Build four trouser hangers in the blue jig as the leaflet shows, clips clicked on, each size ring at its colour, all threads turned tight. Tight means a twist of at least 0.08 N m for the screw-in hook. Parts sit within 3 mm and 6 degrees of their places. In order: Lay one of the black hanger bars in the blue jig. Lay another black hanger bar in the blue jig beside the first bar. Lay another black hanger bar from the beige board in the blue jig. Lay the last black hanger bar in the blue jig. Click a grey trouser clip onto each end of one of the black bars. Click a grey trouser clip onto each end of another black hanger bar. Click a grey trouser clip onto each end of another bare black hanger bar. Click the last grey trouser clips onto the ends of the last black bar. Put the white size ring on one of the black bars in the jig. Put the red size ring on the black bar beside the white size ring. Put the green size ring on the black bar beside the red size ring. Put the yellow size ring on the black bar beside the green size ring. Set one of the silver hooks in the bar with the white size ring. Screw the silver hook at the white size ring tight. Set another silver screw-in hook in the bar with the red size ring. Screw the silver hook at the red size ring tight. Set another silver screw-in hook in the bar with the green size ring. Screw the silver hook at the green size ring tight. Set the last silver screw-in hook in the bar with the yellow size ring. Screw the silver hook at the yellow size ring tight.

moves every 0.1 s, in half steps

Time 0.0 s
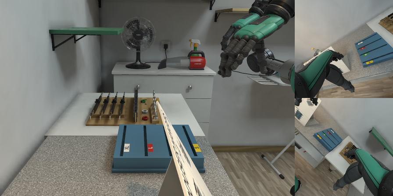C518 R590525492500600500403500477096t515488623i521606624m504606625r487607622l472604602e636543544 L559529402501600499597500525096t515512623i521394624m504394625r487393622l472396602e625510339

hold
E510501
E534502
E568504
E601506
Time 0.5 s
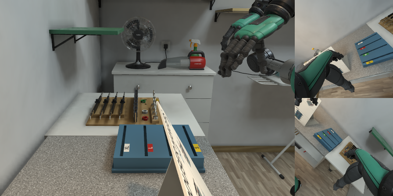C518 R590525492500600500403500477096t515488623i521606624m504606625r487607622l472604602e636543544 L559529402501600499597499525096t515512623i521394624m504394625r487393622l472396602e625510339

E622507
E625507
E609506
E576504
hold
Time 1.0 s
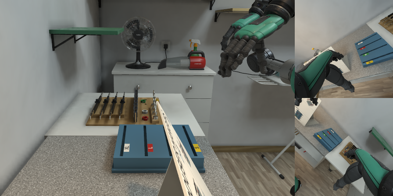C518 R590525492500600500403500477096t515488623i521606624m504606625r487607622l472604602e636543544 L559529402501600499597499525096t515512623i521394624m504394625r487393622l472396602e625510339

hold
hold
hold
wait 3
Lm500502500
Li498500500m500519499r500511501l500502501
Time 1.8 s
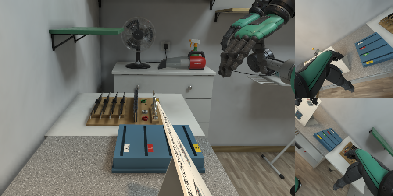C518 R590525492500600500403500477096t515488623i521606624m504606625r487607622l472604602e636543544 L559529402501600499597500525096t515512623i521394624m504395625r487393622l472396602e625510339

Li496500500m500544485r500542494l502524507
Li495500500m501555462r502563467l506554496
Lm502541456r503551448l507561468
Li498500500m502518469l505539455
Lm501504487l501511465
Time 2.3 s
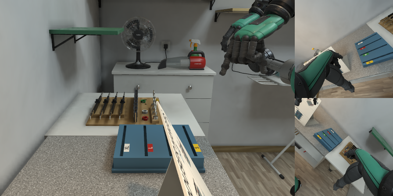C518 R590525492500600500403500477096t515488623i521606624m504606625r487607622l472604602e636543544 L559529402501600499597500525071t515512623i516396624m506456581r490460575l479462577e625510339

Lm500501494l500499484
Lm500500495r500499495l500499494
Rm500498500 Lm500500497l501500497
Ri498500500m500481499r500489501l500498501
Ri496500500m500456485r500458494l502476507
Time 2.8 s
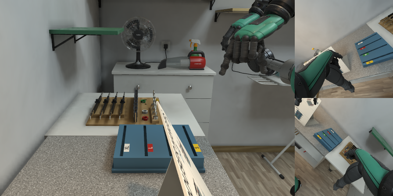C518 R590525492500600500403500477096t515488623i520606624m504594625r487599622l472602603e636543544 L559529402501600499597500525072t515512623i515394624m506456575r490460567l479461560e625510339

Ri495500500m502445462r502437467l506446496
Rm502459456r503449447l507439468
Ri498500500m502482469r502477457l505461455
Rl501489465
Rm500499494r500500496l500500486
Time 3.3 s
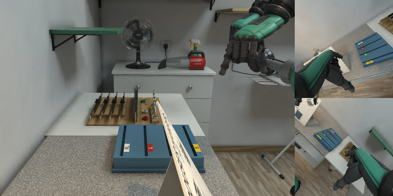C518 R590525492500600500403500477072t515488623i516605624m506543579r490540571l478538564e636543544 L559529402501600499597500525072t515512623i515394624m506456575r490460566l479461560e625510339

Rm500500495r500500498l500502495
Rr500500498l500501497 B501498499
Rr500500498 B503492498
Rr500500498l501500498 B507483495
Rr500500498 B510473492
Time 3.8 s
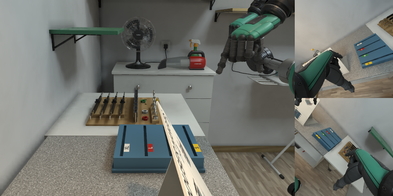C518 R589525495500600500402500478072t515488623i516605624m506543574r490540568l479539560e634543547 L556529406500600500597500524072t515512623i515394624m506456575r490460566l479461560e622510342

B514464489
Rr500501499 B516456488
Rr500501499 L498500506 B519450486
B521444484
B523440482
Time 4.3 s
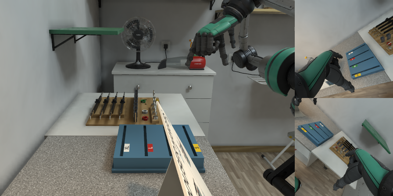C518 R577525522500600500401500483072t515488623i515605624m506543574r490540566l479539560e627543569 L541529435501600500598500519072t515512623i515394624m506456575r490460566l479461560e605510365

B524436481
B525433481
B526431480
B526431480
B525432480
